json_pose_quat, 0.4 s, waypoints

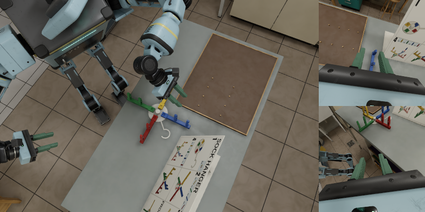R 458 -314 171, 11 81 -58, 99 -13 0, 37. L 641 178 183, 66 29 -69, 42 -91 2, 37. Base. Camera 919 -109 1058, -33 21 -92, 61 79 -4
{"right": {"position": [0.458, -0.314, 0.171], "rotation": [0.301, -0.669, -0.585, -0.346], "gripper": 0.037}, "left": {"position": [0.641, 0.178, 0.183], "rotation": [0.074, -0.897, -0.200, -0.387], "gripper": 0.037}, "base": [0.000, 0.000, 0.000]}

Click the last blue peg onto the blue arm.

{"done": true}
